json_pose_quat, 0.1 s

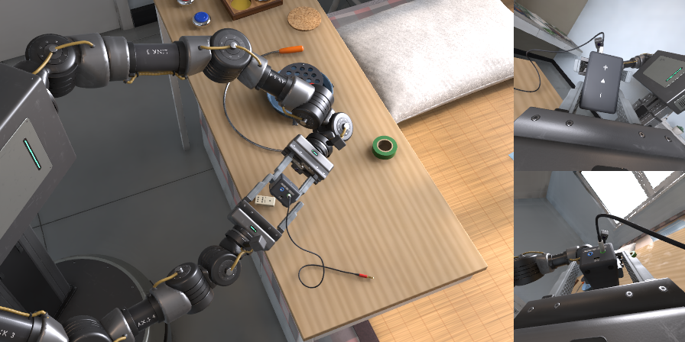R 569 293 166, 30 94 18, 87 -19 -45, 79. L 561 323 138, -19 -98 5, -88 19 44, 55. Camera 834 -395 1381, -23 49 -84, 92 40 -2
{"right": {"position": [0.569, 0.293, 0.166], "rotation": [0.585, -0.592, -0.246, -0.498], "gripper": 0.079}, "left": {"position": [0.561, 0.323, 0.138], "rotation": [0.649, 0.548, -0.419, 0.322], "gripper": 0.055}}

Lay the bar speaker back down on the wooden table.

{"right": {"position": [0.563, 0.277, 0.163]}, "left": {"position": [0.561, 0.323, 0.139], "rotation": [0.649, 0.547, -0.419, 0.322], "gripper": 0.045}}
